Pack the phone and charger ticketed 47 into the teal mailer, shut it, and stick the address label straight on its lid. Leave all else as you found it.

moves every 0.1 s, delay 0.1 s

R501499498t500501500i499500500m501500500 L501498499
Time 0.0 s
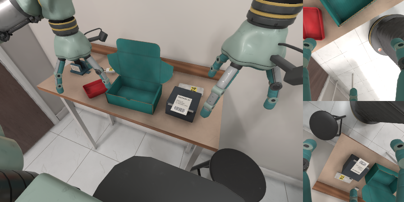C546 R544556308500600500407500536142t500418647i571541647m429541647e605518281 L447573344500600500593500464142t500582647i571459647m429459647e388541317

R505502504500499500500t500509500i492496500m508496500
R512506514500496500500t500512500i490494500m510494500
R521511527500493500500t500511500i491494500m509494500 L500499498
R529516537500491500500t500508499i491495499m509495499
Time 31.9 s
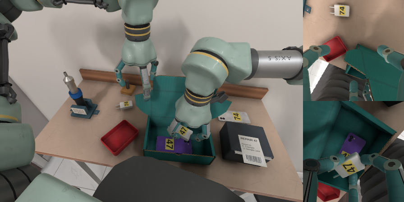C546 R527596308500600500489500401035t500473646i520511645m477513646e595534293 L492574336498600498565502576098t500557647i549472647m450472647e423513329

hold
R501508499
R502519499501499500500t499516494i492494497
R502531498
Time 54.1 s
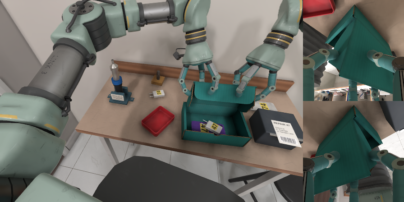C546 R575582336469590468517473405061t500463646i535520646m468520647e603524284 L542582340522590461542527586061t500538647i535479646m469480646e462533341

R494514479509495498500i495497500 L499512480510505500500m497504501
R494514481513495498500i494496500 L499513481513505499500i495504500
R495514482515496498500 L498512483516504498500
R495513484516496498500i493495500m498496500 L498512484517504498500m497504501
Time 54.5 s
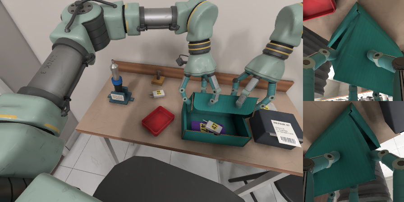C546 R574587328475594478524484404062t500463646i535521647m468520647e614524275 L541587332518594471549517585060t500538647i534480647m468481647e460532341

R496513486516496497500 L498512486517504498500m497503500
R496514487516496497500i493494500 L498513487516504498500i496504499
R496515488516496497500i492494499 L498514488516504498500
R496515490515496498500 L498514490515504498500i496505499
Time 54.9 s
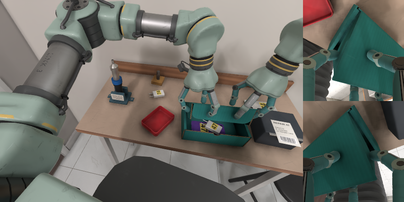C546 R573592324480598496529502404061t500463646i534521647m467518647e623525266 L541592328519598490554498584061t500538647i533480647m466483647e459530341

R496514492513496498500i492493499 L499513492514504498500m500501500
R497513494512497498500 L499512493512504499500
R498513495510497498500 L498512494511504499500i496505499m501500500
R498512496509497499500i492492498m500499500 L498511495509503500500
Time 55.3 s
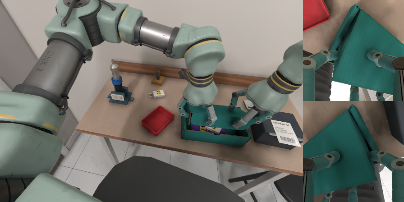C546 R573596321482598510533515407061t500462646i534521647m466518647e626527261 L540596326521598505557484581061t500538647i533480647m465483647e461529341

R498510497507496499500t500499500 L499510496507503500500i496506499m502500499
R500507495502496497500i494492498 L497507495502504503500m503500499
R503502492494495493500t500500501m503498499 L493503493495505508500t500499500m504501499
R504500492487495491500i495493498m504497499 L492501492490505512500i496504499m504501499
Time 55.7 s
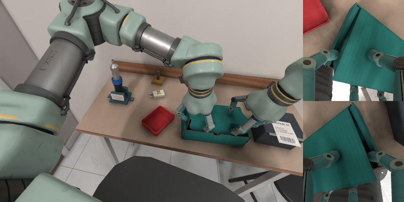C546 R573600320484597518536523410062t500461646i531519647m464519647e629530258 L540600324521597514559476577064t500539647i534480647m464481647e463528340

R503500493484495490500t500502500i494495498m504498499 L493501494488505514500t500492498i493503498m508504498
R501502495485496490500t500507499i491496498m507497499 L495503495488504514500t500489498i492503498m509504498
R499504497487497490500t500511497i489496497m510496497 L497505497489504513500t500488498i493503498m509504498
R499506499488497491500 L498507498491504512500t500489498i493503498m509505498
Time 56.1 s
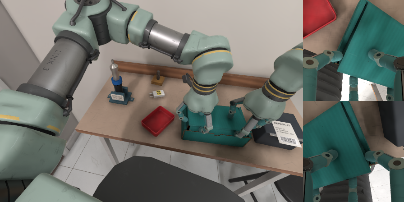C546 R574600316495600500544502410055t500460647i528514646m469517646e621524266 L538600321505600499566498575051t500537646i526486645m471483646e469528339

R499507501490497492500t500506499i499501499m504498499 L498508501493503511500t500496499i499500500m504503499
R499506502493498494500t500496501i511507502m493504502 L498507501495502508500t500506501i510494502m492496502
Rt500494503 L498504500497501505500t500509503i511494503
R500498500t500492502m493504502 L498498500t500511503
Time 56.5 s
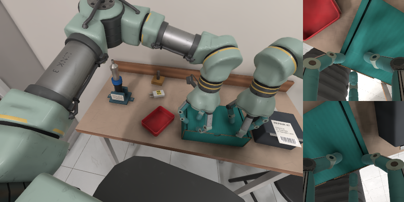C546 R575603316504599489546488412045t500467645i524514645m474515645e616523272 L537603322494599491568511573042t500531645i525486645m475486645e473529338

R500494500t500491503i503502501 L499494500t500511503
R500487500t500492502 L500487501t500511502i501499500
R499478500t500495501 L500479500
R499472499t500501499 L499473499t500499500
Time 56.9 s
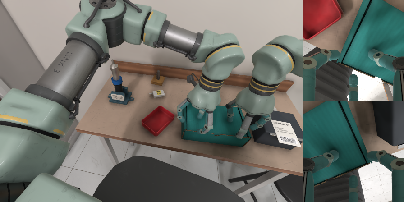C546 R575601317505599488546487412062t500459648i533519647m467519647e615522272 L537601322492599490568513572062t500541647i533481647m468481646e474528338

R498472499t500503499 L498472498t500495499
R498479499t500504499 L498478498
R499489499 L499488499
hold
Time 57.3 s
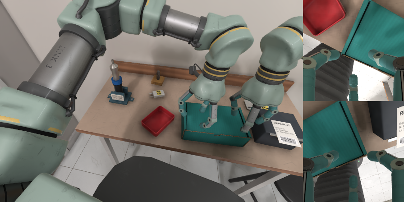C546 R575592317505599488546487412061t500461647i533519647m467519647e614516270 L537592322492599490568513572060t500539647i533481647m468481646e473522336

R500499500
hold
Rt500501500i499499500m501500500
R502499497502499499500t500505500i496497500m505498500 L491498500
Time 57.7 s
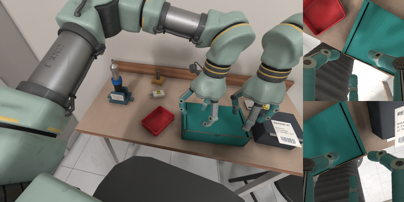C546 R575591317505599488546487412060t500462647i533519647m467519647e614516270 L537591322492599490568513572060t500538647i533481647m468481646e473521336

R507501494505497498500t500505500 L480496502
R516504491509495497500t500505500i496497500m504497500 L466495504
R522506487512493497500t500505500i496497500m504497500 L454493506
R528508485515492496500t500505499i494497499m505497499 L455493505
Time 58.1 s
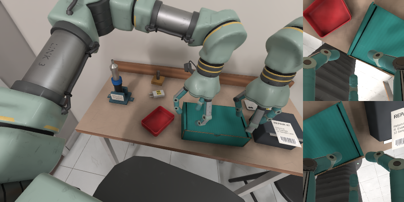C546 R578592315507600494548491413050t500467647i529517647m472517647e617516267 L531591322492599490568513572060t500538647i533481647m468481646e467520337

R529508483516491496500t500514495i483491493m517490493e528506461 L464494504
R531509483517491496500t500504499i495497499m505497499e528510458 L479497502
R531509483517491496500t500498501i503502501m497502501e528514455
R532509484517491496500e527518453 L498499500
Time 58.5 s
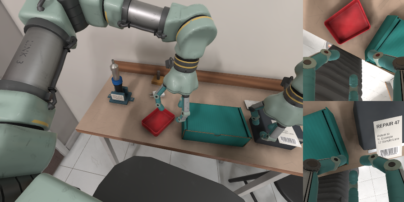C546 R589596311511598514558505418025t500478644i517510643m483510643e628518252 L518589324492599490568513572060t500538647i533481647m468481646e453519338

R531509484516491496500i505503502
R529509484516491496500
R526509485515492496500
R521506488512493497500e514531459
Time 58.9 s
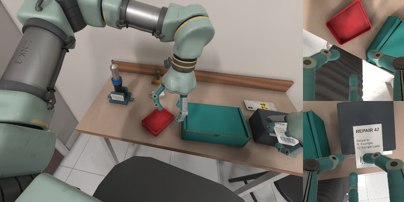C546 R600600306513592536567519428041t500472646i525514646m475514646e637526234 L517589325492599490568513572060t500538647i533481647m468481646e453519338

R514503492508496497500e509525473
R507501495504498498500
hold
hold
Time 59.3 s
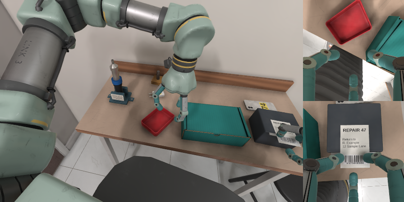C546 R607601303513587548572525436042t500472646i525515647m475515646e642535221 L517589325492599490568513572060t500538647i533481647m468481646e453519338

hold
hold
R499499500
R501499505500499500500
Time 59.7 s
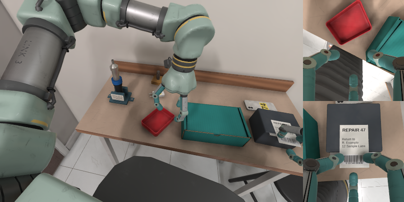C546 R607601303513587548572525436042t500472646i525515647m475515646e642535221 L517589325492599490568513572060t500538647i533481647m468481646e453519338

R502499510
R503499513
R503499513
R502499509
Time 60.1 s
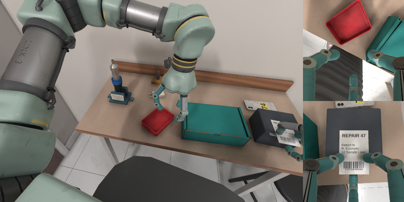C546 R608602306513587548573525436042t500472646i525515647m475515646e642535223 L517589325492599490568513572060t500538647i533481647m468481646e453519338

hold
hold
R499498499
hold
Rt500503500i496498500m503498500
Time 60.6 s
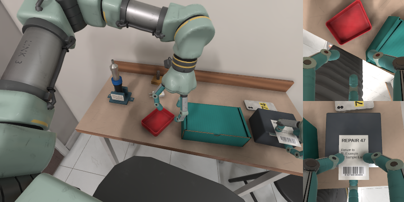C546 R609602308513587548573525436042t500472646i525515647m475515646e641535224 L517589325492599490568513572060t500538647i533481647m468481646e453519338

R499498499t500504500
R499497498t500504500i496497500
Rt500504500i496497500m503498500
R498497498t500504500i496497500m503498500
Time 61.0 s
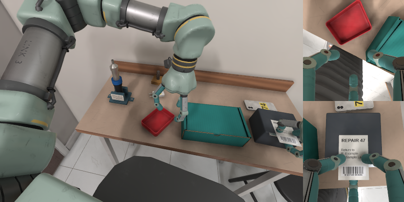C546 R609602308513587548573525436034t500476646i521512647m478513646e641535224 L517589325492599490568513572060t500538647i533481647m468481646e453519338

R498497498t500504500i496498500m503498500
R498496498t500504500i495498500m503498500
R498496498t500504500i495498500m503498500
R498496498t500504501i495497500m503498501
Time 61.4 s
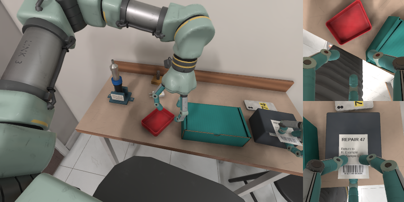C546 R609601307513587548573525436026t500480646i517510647m481511646e641535223 L517589325492599490568513572060t500538647i533481647m468481646e453519338

R498497498t500504501i495497500m504498501
R499497498t500505500i495497500m504498500
R499497498t500506500i495497500m505497500
R498497498t500506500i495497500m505497500
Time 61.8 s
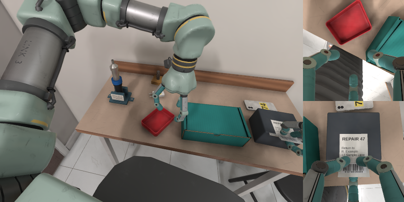C546 R608600307513587548573525436015t500485647i511507647m484509647e641534223 L517589325492599490568513572060t500538647i533481647m468481646e453519338

R498497498t500505500i495497500m505497500
R498497498t500506500i495497500m505497500
R499497498t500506499m505497499
R499496498i497498499m506497499
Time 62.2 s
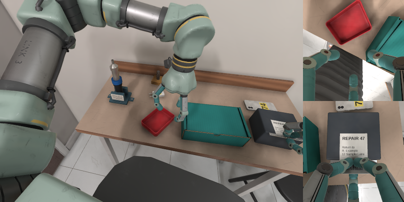C546 R608600306513587548573525436003t500491647i507504648m489506647e641534223 L517589325492599490568513572060t500538647i533481647m468481646e453519338

R499491500t500504499m507496499
R500485502t500513493i483490489m516491490
R500478506t500524484i470483475m528484476
R501474508t500532475i462478460m537479462
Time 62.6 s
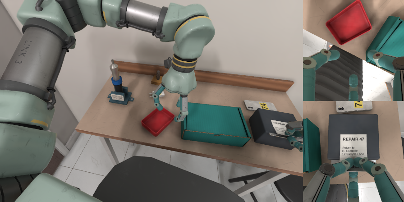C546 R608597307513587548573525436000t500493648i506503648m491505648e641533222 L517589325492599490568513572060t500538647i533481647m468481646e453519338

R501472509t500529478i465480465m533481467
R501472508t500522485i471483475m527485477
R501472508i472483476m526485479e495484505
R499472509m526485478
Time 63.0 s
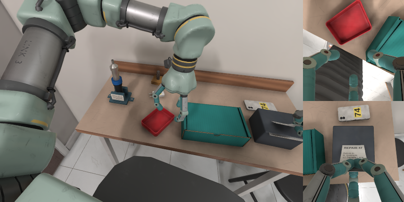C546 R609588310513587548573525436000t500495646i505504647m493504646e640529223 L517589325492599490568513572060t500538647i533481647m468481646e453519338

R491475511500499500500
R479481514
R464489518500498500500
R451496520500497500500
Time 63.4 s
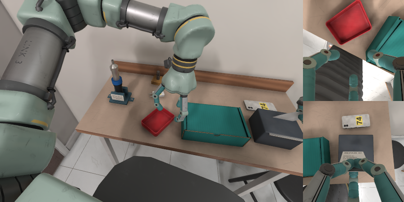C546 R607580314512587548573525437000t500495646i505504647m493504646e638523227 L517589325492599490568513572060t500538647i533481647m468481646e453519338

R443500521500496500500
R440501521500496500500e475483552
R441501521501496500500e470485553
R441501521501496500500e468487552
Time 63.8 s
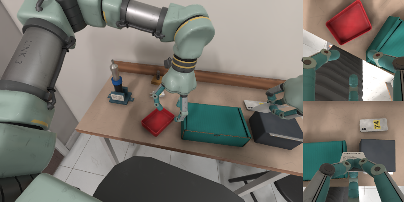C546 R588579322510587549576525440000t500495646i505504647m493504646e631517244 L517589325492599490568513572060t500538647i533481647m468481646e453519338

R442501521500496501500e466492551
R444502521500496501500
R454507517 L499499499
R467512511501498500500
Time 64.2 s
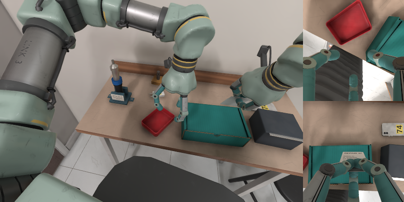C546 R567580330508587549579525444000t500495646i505504647m493504646e618512262 L517589325492599490568513572060t500538647i533481647m468481646e453519338

R482515505
R493514501
R499509500
R500504499
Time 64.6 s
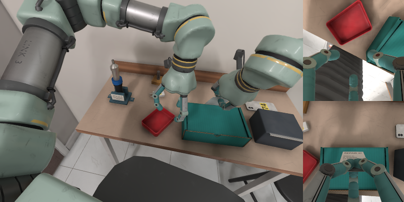C546 R558585333507587550580525445000t500495646i505504647m493504646e612514271 L517589324492599490568513572060t500538647i533481647m468481646e453519337

hold
hold
hold
R500500500499500498500
R501502500499499496500
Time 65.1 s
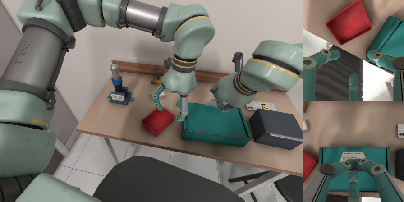C546 R558587333507586550580525445000t500495646i505504647m493504646e612515271 L517589324492599490568513572060t500538647i533481647m468481646e453519338

R500503500
R500504499
R499503497
R499503495
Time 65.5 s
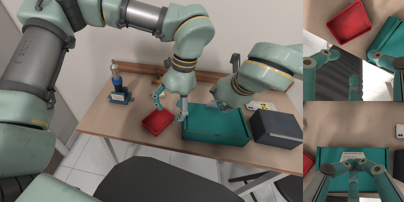C546 R558588333509587549581522446000t500495646i505504647m493504646e611515273 L517589325492599490568513572060t500538647i533481647m468481646e453519338

R499503492
R499504491
R499502493
R499500496
